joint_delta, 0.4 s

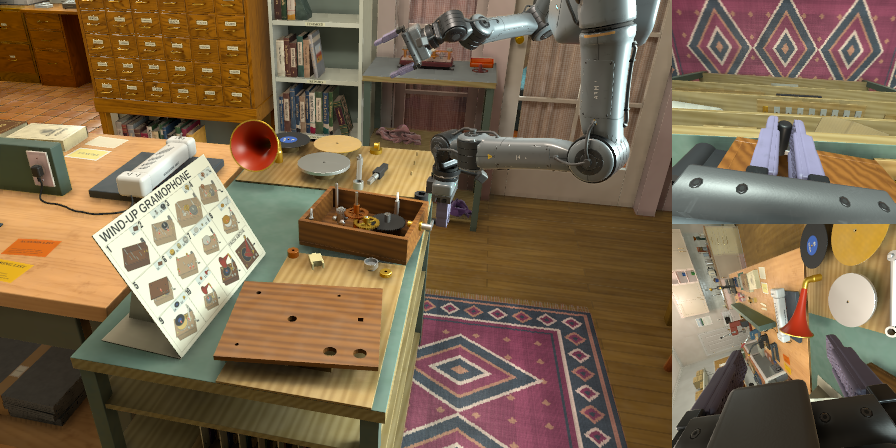R joints 1 54 -33 132 18 -58 131, 505 -258 391, 88 -2 -47, -47 -7 -88, 94. L joints -14 8 -28 98 -10 -83 32, 287 93 64, -2 -1 -100, 13 99 -1, 16. Torso joints 700. Base. Camera 239 1460 798, 21 -85 -49, -97 -24 -1

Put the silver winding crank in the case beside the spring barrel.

R501500500500500500500500 L503499504476499525496499
